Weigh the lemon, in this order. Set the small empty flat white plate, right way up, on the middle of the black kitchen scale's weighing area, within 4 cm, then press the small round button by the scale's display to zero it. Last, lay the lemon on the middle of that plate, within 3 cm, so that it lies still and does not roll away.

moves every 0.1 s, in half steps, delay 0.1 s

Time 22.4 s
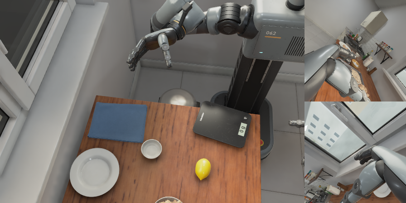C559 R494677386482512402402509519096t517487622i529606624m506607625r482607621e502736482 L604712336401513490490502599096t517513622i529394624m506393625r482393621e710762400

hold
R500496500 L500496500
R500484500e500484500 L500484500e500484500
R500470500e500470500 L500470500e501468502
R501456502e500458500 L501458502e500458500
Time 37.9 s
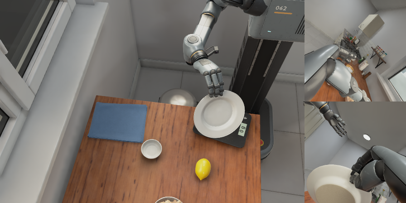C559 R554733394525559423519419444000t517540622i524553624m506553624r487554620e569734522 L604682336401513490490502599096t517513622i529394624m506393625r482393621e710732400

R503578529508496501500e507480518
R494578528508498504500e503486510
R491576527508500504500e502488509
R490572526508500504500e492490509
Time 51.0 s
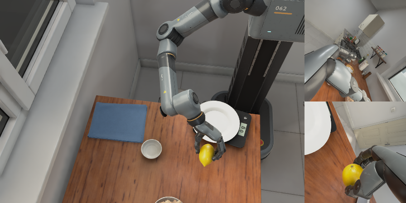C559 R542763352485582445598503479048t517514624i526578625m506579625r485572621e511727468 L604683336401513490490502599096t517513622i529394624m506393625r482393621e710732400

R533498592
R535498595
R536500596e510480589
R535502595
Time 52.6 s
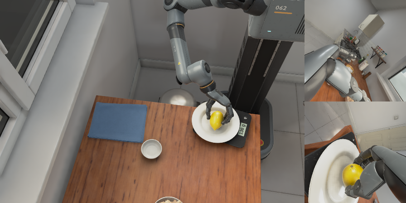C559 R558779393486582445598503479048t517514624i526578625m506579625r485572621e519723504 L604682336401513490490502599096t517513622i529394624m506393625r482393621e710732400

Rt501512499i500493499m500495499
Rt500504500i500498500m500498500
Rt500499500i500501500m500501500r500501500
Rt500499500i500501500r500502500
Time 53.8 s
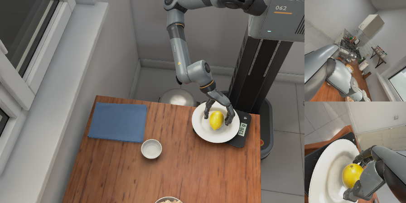C559 R557779393485582445598503479069t516504624i527589625m506589625r484589621e519722504 L604682336401513490490502599096t517513622i529394624m506393625r482393621e710732400

R504462517
R503450523
R496444524t501497500i500504500m500504500r500504500
R475442523t501491500i501509500m500509500r499509500
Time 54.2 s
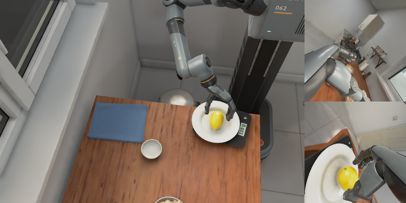C559 R558772396486582445598503479069t516503624i527589625m506589625r484589621e518718507 L604682336401513490490502599096t517513622i529394624m506393625r482393621e710732400

R454440519t500487499i501513500m500514500r499513500
R433440515t500487498i501512499m500513500r499513500
R420440515
R419444514i500503499
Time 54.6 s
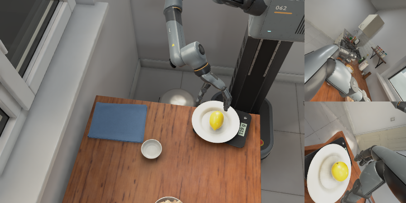C559 R549759400486582445598503479096t517490623i529603624m506603625r482603621e519710514 L604682336401513490490502599096t517513622i529394624m506393625r482393621e710732400

R428450512
R447462507
R463474504m500501500
R480488501
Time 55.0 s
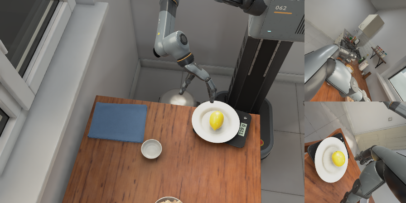C559 R534748403486582445598503479096t517487622i529605624m506606625r482607621e521707517 L604682336401513490490502599096t517513622i529394624m506393625r482393621e710732400

R493496501
hold
hold
hold
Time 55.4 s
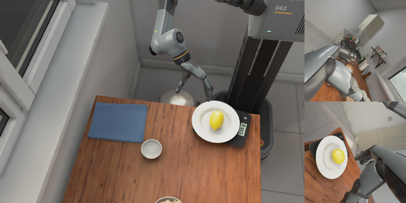C559 R532746403486582445598503479096t517487622i529605624m506607625r482607621e521707517 L604682336401513490490502599096t517513622i529394624m506393625r482393621e710732400

hold
hold
hold
hold
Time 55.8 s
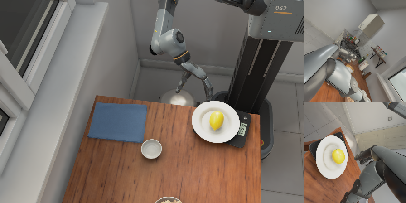C559 R532746403486582445598503479096t517487622i529605624m506607625r482607621e521707517 L604682336401513490490502599096t517513622i529394624m506393625r482393621e710732400

hold
hold
hold
hold
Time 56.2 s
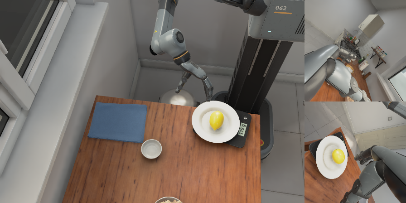C559 R532746403486582445598503479096t517487622i529605624m506607625r482607621e521707517 L604682336401513490490502599096t517513622i529394624m506393625r482393621e710732400

done
